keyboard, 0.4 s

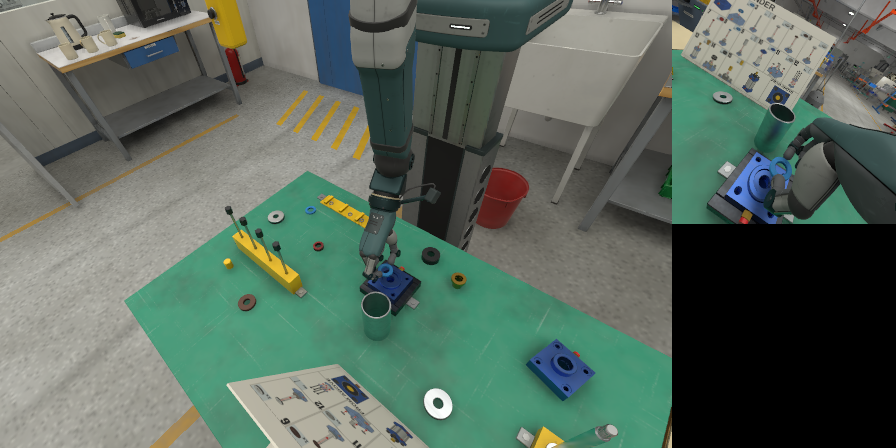R 44 572 394, 18 97 -17, -68 0 -73, 15, tips 17 25 107, 17 67 108, 6 44 65. Base. Camera 645, -8 72 69, 99 11 0

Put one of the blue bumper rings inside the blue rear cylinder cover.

> d6 r1 s1 q1 x15
